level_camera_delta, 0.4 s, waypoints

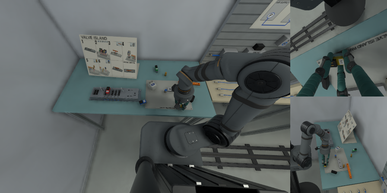R 244 617 268, 20 98 -7, -96 18 -21, 30. Base. Camera 645, 0 87 49, 100 0 0

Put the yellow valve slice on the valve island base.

R476460507501489506491 B500500500
